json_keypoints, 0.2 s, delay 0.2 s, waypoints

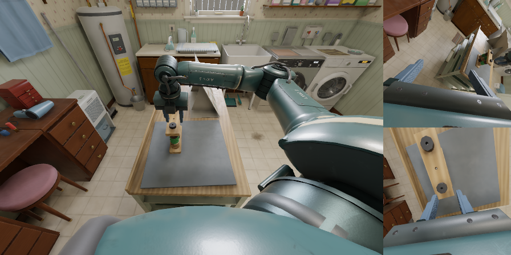R 484 -208 218, 14 -9 -99, -57 -82 -1, 44. L 355 413 346, 65 -41 -64, -23 -91 35, 110. Base. Head -32 44. Camera 99 -44 573, 61 -38 -70, -54 -84 0
{"right": {"points": [467.4, -197.3, 336.7, 502.3, -181.6, 218.5, 465.6, -234.4, 218.2]}, "left": {"points": [276.9, 462.6, 423.4, 339.9, 354.4, 369.2, 369.6, 472.6, 323.8]}, "base": [0.0, 0.0, 0.000], "head": [-0.566, 0.771]}

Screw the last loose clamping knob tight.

{"right": {"points": [425.5, -195.6, 354.0, 473.9, -180.7, 240.6, 448.6, -239.7, 240.2]}, "left": {"points": [276.9, 462.6, 424.4, 340.0, 354.4, 370.1, 369.6, 472.6, 324.7]}, "base": [0.0, 0.1, 0.000], "head": [-0.565, 0.771]}
